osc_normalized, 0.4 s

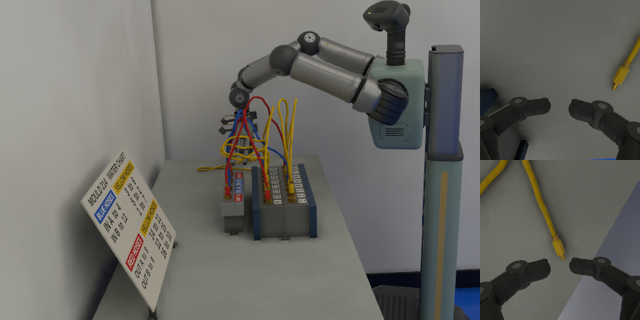R 648 -167 79, -4 -10 -99, 62 -78 5, 18, tips 0 -19 129, 23 103 129, 0 17 131, -23 102 129. L 582 53 86, -11 5 -99, -5 -100 -5, 17, tips 0 18 129, 23 -102 129, 0 -17 131, -23 -102 130. Base. Camera 8 2042 726, 28 -91 -30, -96 -28 -5

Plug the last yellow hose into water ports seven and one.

[-0.006, 0.034, -0.318, -0.017, 0.016, 0.015, 0.72, 0.000, 0.000, 0.000, 0.000, 0.000, 0.000, 0.000, 0.000, 0.000, 0.000, 0.000, 0.000, 0.000, 0.000, 0.000, 0.000, 0.000, 0.000, 0.73, 0.000, 0.000, 0.000, 0.000, 0.000, 0.000, 0.000, 0.000, 0.000, 0.000, 0.000, 0.000, 0.000, 0.000, 0.000]
